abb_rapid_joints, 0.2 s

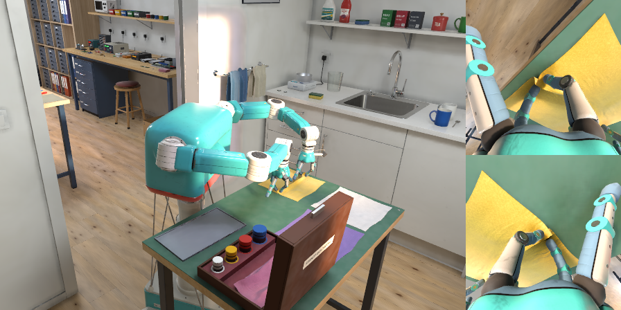R joints 91 2 -77 72 -96 85 110, 385 118 13, 0 0 -100, -92 38 1, 9, tips 0 -8 124, 93 0 111, 0 15 123, -96 0 109. L joints 66 67 -66 101 -94 83 25, 470 320 13, -1 0 -100, 92 -38 0, 13, tips 0 9 123, 96 0 108, 0 -17 123, -96 0 108. Torso joints 360. Base. Camera 638 -1372 847, -28 87 -41, 95 32 2
T_ROB_R: MoveAbsJ [90.5,1.7,-76.7,72.1,-96.0,85.2,110.1], vmax, fine, tool0;
T_ROB_R: g_MoveTo 9.4;
T_ROB_R: Set_thumb [0.0,-7.5,123.6];
T_ROB_R: Set_index [93.5,0.0,111.0];
T_ROB_R: Set_middle [0.0,15.2,123.2];
T_ROB_R: Set_ring [-96.1,0.0,108.7];
T_ROB_L: MoveAbsJ [66.4,67.1,-66.4,101.4,-94.4,82.8,25.5], vmax, fine, tool0;
T_ROB_L: g_MoveTo 12.6;
T_ROB_L: Set_thumb [0.0,8.8,123.3];
T_ROB_L: Set_index [96.2,0.0,108.4];
T_ROB_L: Set_middle [0.0,-17.2,123.5];
T_ROB_L: Set_ring [-96.5,0.0,108.4];
Set_torso [360.0];
Set_base [0.0,0.0,0.0];

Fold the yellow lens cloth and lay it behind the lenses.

T_ROB_R: MoveAbsJ [90.4,1.5,-76.8,72.1,-96.0,85.2,110.1], vmax, fine, tool0;
T_ROB_R: g_MoveTo 4.3;
T_ROB_R: Set_thumb [0.0,-3.4,123.4];
T_ROB_R: Set_index [96.7,0.0,107.9];
T_ROB_R: Set_middle [0.0,14.6,122.8];
T_ROB_R: Set_ring [-96.5,0.0,108.6];
T_ROB_L: MoveAbsJ [66.2,67.1,-66.4,101.4,-94.6,82.5,25.4], vmax, fine, tool0;
T_ROB_L: g_MoveTo 7.4;
T_ROB_L: Set_thumb [0.0,3.8,123.3];
T_ROB_L: Set_index [96.8,0.0,108.2];
T_ROB_L: Set_middle [0.0,-15.6,123.0];
T_ROB_L: Set_ring [-95.8,0.0,108.8];
